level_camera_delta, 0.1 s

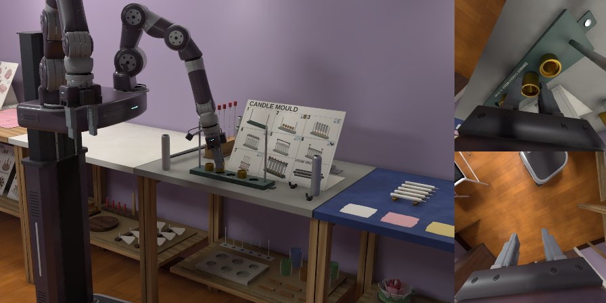R -372 334 1410, 0 100 1, 76 0 65, 47. L -19 598 2023, 25 97 -2, 8 0 100, 34. Base. Camera 649, 0 26 97, 100 -1 0

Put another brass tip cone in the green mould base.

R500500500 L500504500500500500490 B500500500
